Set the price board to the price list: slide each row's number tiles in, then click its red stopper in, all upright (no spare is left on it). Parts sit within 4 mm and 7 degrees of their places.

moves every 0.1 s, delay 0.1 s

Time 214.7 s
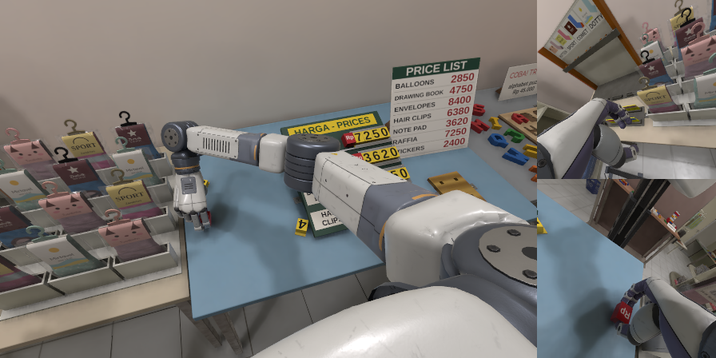C550 R461651345501600501513501401029t516526624i523570625m506569625r490540564l479539557e523588334 L365607271500600500570500429038t515480624i524427625m506427625r490459566l479461559e373554170 E469549

R504492501
R511484502r500500497l500500498
R528477504501499500500r500500497l500500498
R544475506502499500500
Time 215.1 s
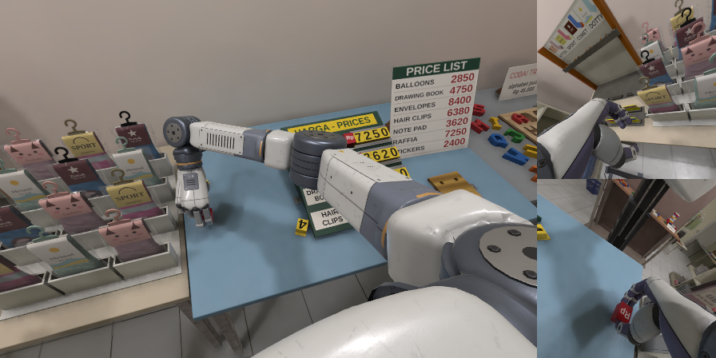C550 R464647345501600501514501401029t515526624i523569625m506569625r491540561l479539555e526587335 L366608271500600500570500429038t515480624i524427625m506427625r490459566l479461559e374554170 E469549

R558477508503499501500r499501497l500501498e564492513
R565480508504498502500e569489509
R568484508506498502500e570488503
R567486508506498501500r500501498l500501499e568487497
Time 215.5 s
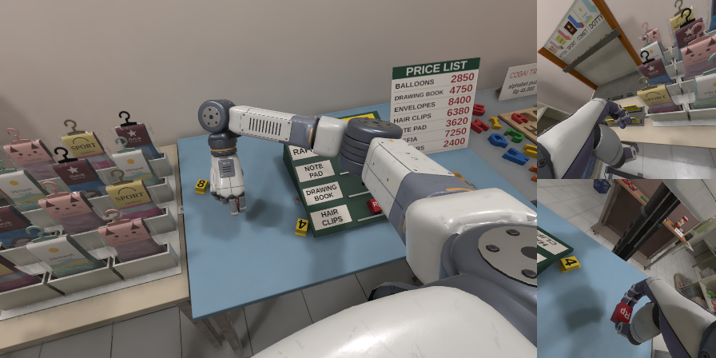C550 R487638348499600507516507402029t515526624i523569625m506569625r490541558l479540552e551584340 L365607271500600500570500429038t515480624i524427625m506427625r490459566l479461559e373554170 E469549

R568488509506497501500e566485492
R569489509507497501500e565482487
R569490509507497501500
R568491509507497501500
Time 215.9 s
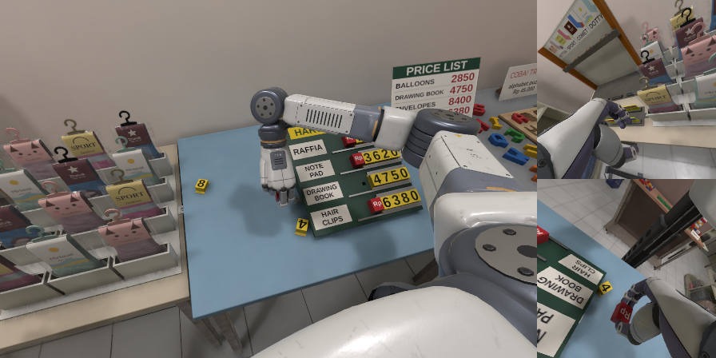C550 R519632352496598518520519404028t515526624i523569625m506569625r490542556l478541551e585576334 L365607271500600500570500429038t515480624i524427625m506427625r490459566l479461559e373554170 E469549

R568492509507497501500
R568493510507498501500
R568496511506498501500
R568498512506498501500
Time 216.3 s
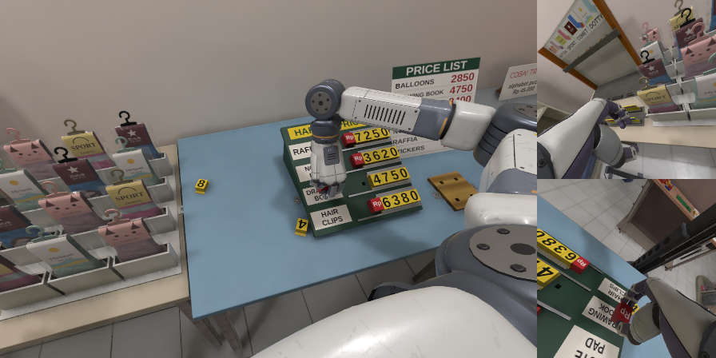C550 R543629356493596527522528406028t515526624i523569625m506569625r490542556l478541551e602568325 L365607271500600500570500429038t515480624i524427625m506427625r490459566l479461559e373554170 E469549

R564503513505498501500
R555507513504499500500
R539510512502499500500
R524511509
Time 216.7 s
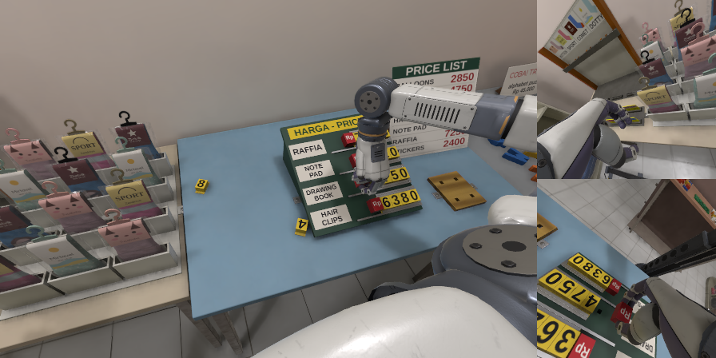C550 R567631361492594533524534409028t515526624i523569625m506569625r490542556l478541551e615558313 L365607271500600500570500429038t515480624i524427625m506427625r490459566l479461559e373554171 E469549

R510508506
hold
hold
hold
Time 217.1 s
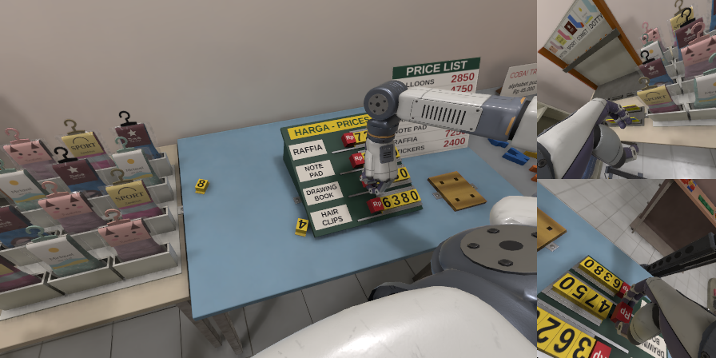C550 R572633363491594533524534409028t515526624i523569625m506569625r490542556l478541551e617557312 L365607271500600500570500429038t515480624i524427625m506427625r490459566l479461559e373554170 E469549

hold
R501504502500499499500
R502509505501498499500
R502510505
R502508504
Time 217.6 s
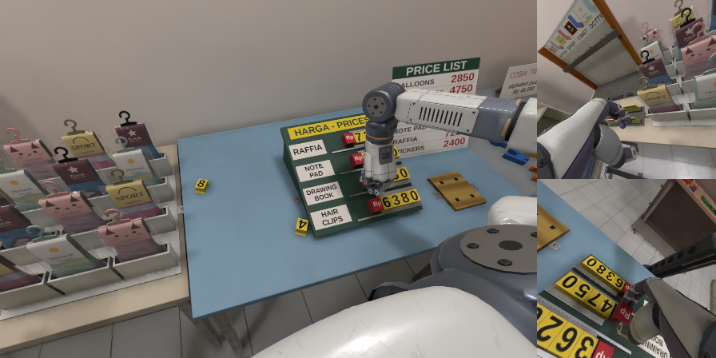C550 R572635364492594533526534410028t515526624i523569625m506569625r490542556l478541551e616558312 L365607271500600500570500429038t515480624i524427625m506427625r490459566l479461559e373554170 E469549

R501506502
R500506502
R500506502
R500506502
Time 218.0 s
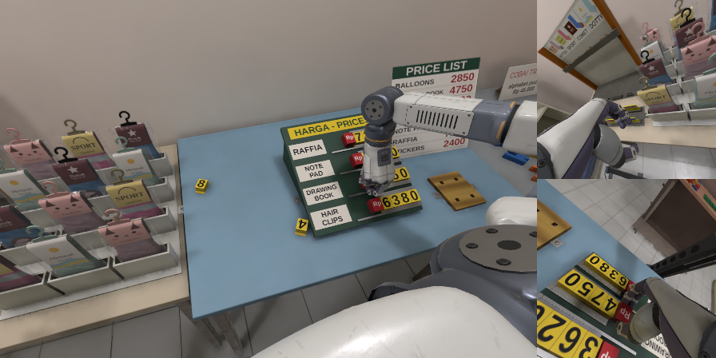C550 R572638365492594533526534410028t515526624i523569625m506569625r490542556l478541551e616559313 L365607271500600500570500429038t515480624i524427625m506427625r490459566l479461559e373554171 E469549

hold
hold
hold
R499503501
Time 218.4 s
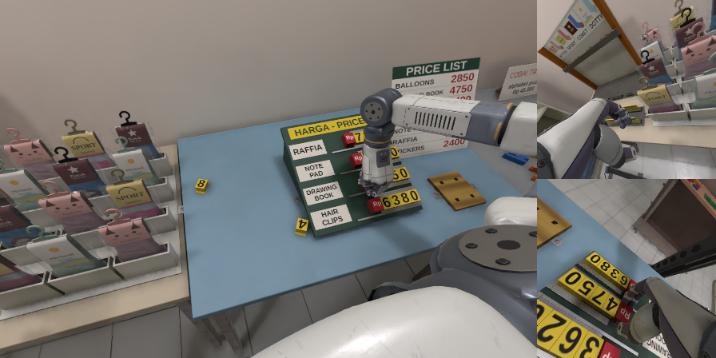C550 R573639366492594534526535410028t515526624i523569625m506569625r490542556l478541551e615560314 L365607271500600500570500429038t515480624i524427625m506427625r490459566l479461559e373554171 E469549

R499506502
R498510503
R497513505
R497516506
